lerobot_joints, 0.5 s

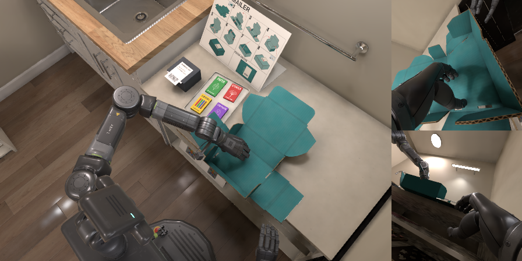R joints -4 5 18 78 136 -73 -123, 418 -213 725, 77 61 -18, 14 11 98, 55, tips 15 12 124, 21 82 125, 4 82 126, -13 83 122, -28 84 109. L joints 93 37 -106 95 79 -34 -12, 542 79 799, 23 8 -97, -32 95 0, 65, tips 15 -7 125, 21 -87 125, 5 -87 125, -12 -87 122, -27 -88 109. Torso joints 228. Base. Camera 177 -246 1979, 24 39 -89, 75 -66 -9
{"right_j1.pos": -3.7, "right_j2.pos": 4.9, "right_j3.pos": 18.2, "right_j4.pos": 77.5, "right_j5.pos": 135.7, "right_j6.pos": -73.3, "right_j7.pos": -123.1, "right_grip.pos": 57, "right_thumb_x.pos": 15.2, "right_thumb_y.pos": 11.8, "right_thumb_z.pos": 124.5, "right_index_x.pos": 21.2, "right_index_y.pos": 81.5, "right_index_z.pos": 125.3, "right_middle_x.pos": 3.7, "right_middle_y.pos": 82.2, "right_middle_z.pos": 125.5, "right_ring_x.pos": -12.6, "right_ring_y.pos": 82.6, "right_ring_z.pos": 121.6, "right_little_x.pos": -28.0, "right_little_y.pos": 83.9, "right_little_z.pos": 108.8, "left_j1.pos": 93.1, "left_j2.pos": 36.7, "left_j3.pos": -106.3, "left_j4.pos": 95.0, "left_j5.pos": 78.8, "left_j6.pos": -33.7, "left_j7.pos": -12.2, "left_grip.pos": 68, "left_thumb_x.pos": 14.9, "left_thumb_y.pos": -6.9, "left_thumb_z.pos": 124.6, "left_index_x.pos": 21.1, "left_index_y.pos": -86.9, "left_index_z.pos": 125.2, "left_middle_x.pos": 4.5, "left_middle_y.pos": -86.8, "left_middle_z.pos": 125.2, "left_ring_x.pos": -12.4, "left_ring_y.pos": -87.2, "left_ring_z.pos": 121.7, "left_little_x.pos": -27.4, "left_little_y.pos": -88.4, "left_little_z.pos": 109.5, "t1.pos": 227.9, "forward.pos": 0.0, "left.pos": 0.0, "turn_left.pos": 0.0}

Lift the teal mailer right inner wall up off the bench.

{"right_j1.pos": 2.9, "right_j2.pos": 6.6, "right_j3.pos": 16.4, "right_j4.pos": 77.2, "right_j5.pos": 133.3, "right_j6.pos": -70.1, "right_j7.pos": -121.9, "right_grip.pos": 57, "right_thumb_x.pos": 15.5, "right_thumb_y.pos": 11.1, "right_thumb_z.pos": 124.5, "right_index_x.pos": 21.3, "right_index_y.pos": 81.6, "right_index_z.pos": 125.3, "right_middle_x.pos": 3.7, "right_middle_y.pos": 81.8, "right_middle_z.pos": 125.0, "right_ring_x.pos": -12.6, "right_ring_y.pos": 83.4, "right_ring_z.pos": 121.6, "right_little_x.pos": -27.5, "right_little_y.pos": 84.8, "right_little_z.pos": 109.3, "left_j1.pos": 93.0, "left_j2.pos": 36.1, "left_j3.pos": -107.0, "left_j4.pos": 94.3, "left_j5.pos": 78.6, "left_j6.pos": -34.7, "left_j7.pos": -12.2, "left_grip.pos": 65, "left_thumb_x.pos": 15.0, "left_thumb_y.pos": -6.4, "left_thumb_z.pos": 124.5, "left_index_x.pos": 22.8, "left_index_y.pos": -83.0, "left_index_z.pos": 126.1, "left_middle_x.pos": 4.6, "left_middle_y.pos": -87.0, "left_middle_z.pos": 125.2, "left_ring_x.pos": -12.9, "left_ring_y.pos": -87.4, "left_ring_z.pos": 121.6, "left_little_x.pos": -27.6, "left_little_y.pos": -89.6, "left_little_z.pos": 109.2, "t1.pos": 227.6, "forward.pos": 0.0, "left.pos": 0.0, "turn_left.pos": 0.0}
